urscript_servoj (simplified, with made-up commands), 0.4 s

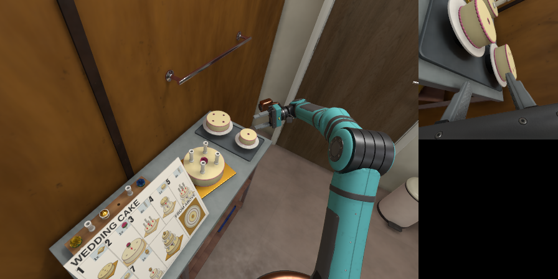R joints 64 37 84 66 100 -27, 591 -645 61, 65 71 -26, 28 9 96, 56. Camera 372 174 763, 35 -59 -72, -83 -56 6
servoj([1.1251, 0.6388, 1.4600, 1.1471, 1.7488, -0.4764])
rq_move(126)

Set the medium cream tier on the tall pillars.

servoj([1.0453, 0.6979, 1.4277, 1.3178, 1.7664, -0.6019])
